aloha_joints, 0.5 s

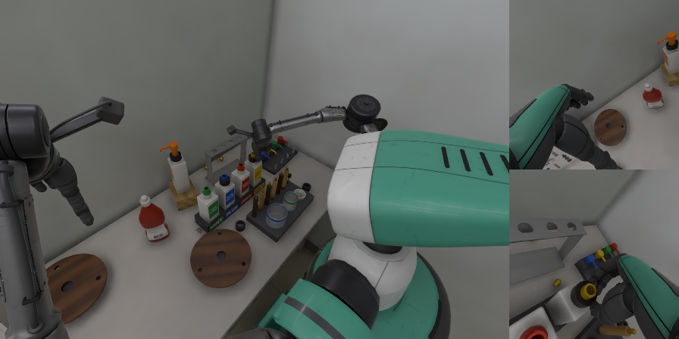R joints 123 43 -113 105 72 -95 116, 545 -224 182, 1 1 -100, 54 -84 0, 14, tips 4 34 122, 23 67 124, 6 58 122, -10 43 56, -22 42 51. L joints 108 59 -41 91 75 -114 23, 479 352 473, 0 -1 -100, -100 0 0, 96, tips 15 12 123, 21 -106 124, 4 -106 125, -13 -107 122, -28 -104 102. Torso joints 210. Base. Camera 97 348 800, 45 -57 -69, -74 -67 7
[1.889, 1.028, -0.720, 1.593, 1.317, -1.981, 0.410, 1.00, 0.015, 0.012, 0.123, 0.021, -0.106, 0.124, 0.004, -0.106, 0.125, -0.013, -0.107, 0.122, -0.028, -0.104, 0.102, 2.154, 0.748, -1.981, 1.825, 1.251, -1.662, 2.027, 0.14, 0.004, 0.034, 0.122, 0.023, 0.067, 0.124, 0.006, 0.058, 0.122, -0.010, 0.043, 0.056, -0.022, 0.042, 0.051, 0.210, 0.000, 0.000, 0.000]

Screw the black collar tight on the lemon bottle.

[1.885, 1.025, -0.723, 1.585, 1.314, -1.975, 0.405, 1.00, 0.015, 0.012, 0.123, 0.021, -0.106, 0.124, 0.004, -0.106, 0.125, -0.013, -0.107, 0.122, -0.028, -0.104, 0.102, 2.124, 0.662, -1.971, 1.708, 1.321, -1.756, 2.171, 0.01, 0.016, 0.053, 0.118, 0.023, 0.061, 0.124, 0.006, 0.053, 0.121, -0.010, 0.043, 0.056, -0.021, 0.042, 0.051, 0.211, 0.000, 0.000, 0.000]
